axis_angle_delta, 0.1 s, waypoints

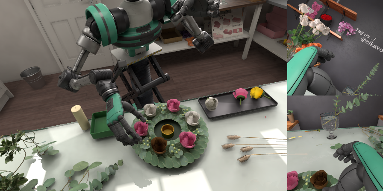R 575 -333 998, 55 41 -72, 73 -66 18, 74, tips 15 2 124, 21 91 126, 4 92 125, -12 92 122, -28 94 107. L 487 -40 1255, 54 -84 -9, -80 -47 -37, 96, tips 15 12 123, 21 -106 124, 4 -106 125, -13 -107 122, -28 -104 102. Camera 892 -459 1428, -68 34 -66, 54 83 -13

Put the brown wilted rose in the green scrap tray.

right position: 0.5 0.8 -1.0; rotation: -0.14 -0.23 -0.96 0.5; gripper: 6.9; thumb: 0.0 0.5 0.1; index: 0.0 -0.1 0.0; middle: 0.0 -0.1 0.0; ring: 0.0 -0.2 0.0; little: 0.0 -0.2 0.1
left position: 0.0 0.0 0.0
